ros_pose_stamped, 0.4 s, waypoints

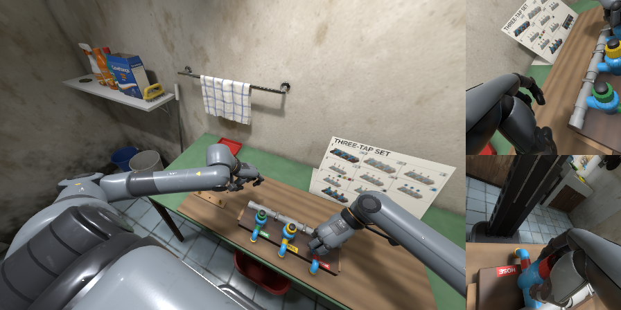R 416 -147 108, 2 2 -100, -77 64 0, 36, tips 17 20 124, 26 74 125, 6 72 124, -14 43 56. L 465 162 179, 1 0 -100, -81 58 0, 22, tips 17 -20 108, 26 -73 109, 6 -44 75, -13 -40 66. Base. Camera 123 40 702, 63 35 -70, 48 -88 0
right_pose: {position: {x: 0.4159, y: -0.1472, z: 0.1075}, orientation: {x: -0.425, y: 0.905, z: 0.004, w: 0.011}}
right_gripper: {position: 0.0364}
right_thumb: {thumb_x: 0.0169, thumb_y: 0.0200, thumb_z: 0.1236}
right_index: {index_x: 0.0260, index_y: 0.0736, index_z: 0.1247}
right_middle: {middle_x: 0.0056, middle_y: 0.0721, middle_z: 0.1239}
right_ring: {ring_x: -0.0135, ring_y: 0.0427, ring_z: 0.0563}
left_pose: {position: {x: 0.4653, y: 0.1623, z: 0.1793}, orientation: {x: -0.457, y: 0.889, z: -0.001, w: 0.003}}
left_gripper: {position: 0.0220}
left_thumb: {thumb_x: 0.0174, thumb_y: -0.0198, thumb_z: 0.1080}
left_index: {index_x: 0.0264, index_y: -0.0729, index_z: 0.1088}
left_middle: {middle_x: 0.0056, middle_y: -0.0438, middle_z: 0.0751}
left_ring: {ring_x: -0.0131, ring_y: -0.0402, ring_z: 0.0664}
base: {forward: 0.0000, left: 0.0000, turn_left: 0.000}

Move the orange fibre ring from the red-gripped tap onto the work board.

right_pose: {position: {x: 0.4144, y: -0.1457, z: 0.1110}, orientation: {x: -0.713, y: 0.701, z: 0.002, w: 0.009}}
right_gripper: {position: 0.0223}
right_thumb: {thumb_x: 0.0168, thumb_y: 0.0292, thumb_z: 0.1222}
right_index: {index_x: 0.0259, index_y: 0.0670, index_z: 0.1241}
right_middle: {middle_x: 0.0056, middle_y: 0.0692, middle_z: 0.1232}
right_ring: {ring_x: -0.0134, ring_y: 0.0422, ring_z: 0.0563}
left_pose: {position: {x: 0.4647, y: 0.1627, z: 0.1789}, orientation: {x: -0.460, y: 0.888, z: -0.001, w: 0.005}}
left_gripper: {position: 0.0219}
left_thumb: {thumb_x: 0.0173, thumb_y: -0.0199, thumb_z: 0.1079}
left_index: {index_x: 0.0266, index_y: -0.0733, index_z: 0.1087}
left_middle: {middle_x: 0.0056, middle_y: -0.0435, middle_z: 0.0758}
left_ring: {ring_x: -0.0130, ring_y: -0.0402, ring_z: 0.0666}
base: {forward: 0.0000, left: -0.0001, turn_left: 0.000}
